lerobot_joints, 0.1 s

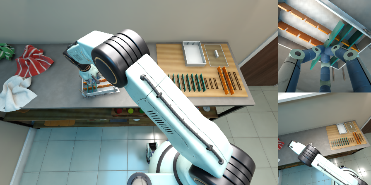R joints -48 56 69 -10 48 -47, 435 475 76, 8 1 -100, -19 98 -1, 0, tips 0 -8 146, 5 5 145, -5 5 146. Torso joints 308. Base. Camera 31 209 739, 43 -1 -90, -1 -100 0
{"j1.pos": -47.8, "j2.pos": 56.3, "j3.pos": 68.6, "j4.pos": -9.7, "j5.pos": 48.3, "j6.pos": -47.3, "grip.pos": 0, "thumb_x.pos": 0.0, "thumb_y.pos": -7.7, "thumb_z.pos": 146.1, "index_x.pos": 4.6, "index_y.pos": 4.9, "index_z.pos": 144.9, "middle_x.pos": -4.8, "middle_y.pos": 4.7, "middle_z.pos": 145.8, "t1.pos": 308.3, "forward.pos": 0.0, "left.pos": 0.0, "turn_left.pos": 0.0}

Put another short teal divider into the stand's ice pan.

{"j1.pos": -47.9, "j2.pos": 56.8, "j3.pos": 68.6, "j4.pos": -9.9, "j5.pos": 47.8, "j6.pos": -47.0, "grip.pos": 26, "thumb_x.pos": 0.0, "thumb_y.pos": 20.9, "thumb_z.pos": 125.7, "index_x.pos": -25.3, "index_y.pos": -14.8, "index_z.pos": 116.0, "middle_x.pos": 25.4, "middle_y.pos": -15.4, "middle_z.pos": 115.9, "t1.pos": 308.3, "forward.pos": -0.1, "left.pos": 0.0, "turn_left.pos": 0.0}
